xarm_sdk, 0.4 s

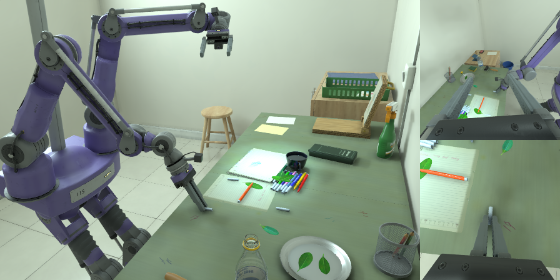R 486 -10 15, 48 2 -88, 4 -100 0, 8. L 443 253 457, 27 -90 -35, -96 -28 0, 80. Camera 896 -767 617, -40 83 -40, 91 41 -6
right.set_servo_cartesian([486.2, -10.4, 14.6, 180.0, -28.8, 2.4])
right.set_gripper_position(82)
left.set_servo_cartesian([443.1, 253.1, 457.4, 179.7, -69.2, -73.2])
left.set_gripper_position(850)

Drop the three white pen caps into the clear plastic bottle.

right.set_servo_cartesian([488.8, -12.5, 28.6, 183.2, -28.1, -2.7])
right.set_gripper_position(5)
left.set_servo_cartesian([443.4, 253.1, 457.3, 179.7, -69.2, -73.2])
